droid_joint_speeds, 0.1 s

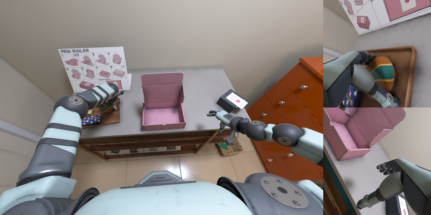R joints 49 101 109 140 22 21 -86, 380 -292 949, 16 7 -98, 93 33 17, 81, tips 13 -11 103, 18 87 105, 3 89 106, -11 90 102. L joints 86 16 48 49 60 13 12, 617 321 814, 1 1 -100, -50 -87 -1, 81, tips 13 19 99, 18 -97 99, 3 -98 101, -10 -98 97. Torso joints 775. Base. Head -4 56. Camera 125 -6 1496, 56 -4 -83, -7 -100 0

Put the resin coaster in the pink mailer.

[0.00, -0.01, 0.00, 0.00, 0.01, 0.00, 0.01, 0.00, 0.000, 0.000, 0.000, 0.000, 0.000, 0.000, 0.000, 0.000, 0.000, 0.000, 0.000, 0.000, -0.03, 0.00, -0.01, 0.00, -0.02, 0.01, 0.01, 0.00, 0.000, 0.000, 0.000, 0.000, 0.000, 0.000, 0.000, 0.000, 0.000, 0.000, 0.000, 0.000, 0.000, 0.000, 0.000, 0.00, 0.00, 0.00]
